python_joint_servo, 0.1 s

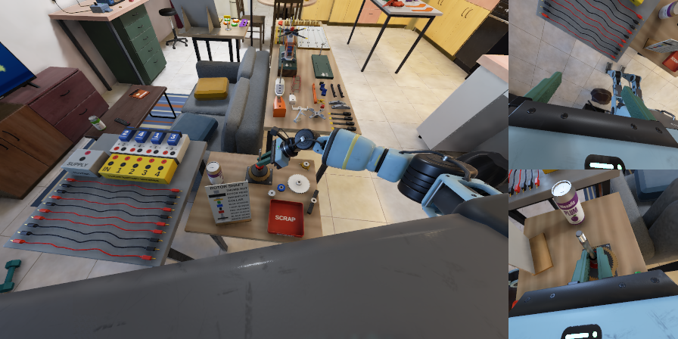R joints 81 37 -79 78 -76 40 -54, 580 -104 108, 21 71 -67, 96 -28 0, 14. L joints 43 118 7 117 126 -100 27, 309 430 510, 0 0 -100, 0 -100 0, 110. Torso joints 432. Base. Head -9 55. Camera 171 -12 651, 56 -9 -82, -16 -99 0
right.servo_j([1.409, 0.638, -1.375, 1.353, -1.320, 0.691, -0.947])
right.gripper.move(0.014)
left.servo_j([0.747, 2.059, 0.117, 2.040, 2.208, -1.751, 0.474])
left.gripper.move(0.110)
torso.move(0.432)
base.move(0.000, 0.000, 0.000)
head.move(-0.164, 0.961)

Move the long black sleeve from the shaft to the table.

right.servo_j([1.420, 0.648, -1.376, 1.372, -1.324, 0.696, -0.929])
right.gripper.move(0.009)
left.servo_j([0.748, 2.058, 0.117, 2.041, 2.208, -1.751, 0.474])
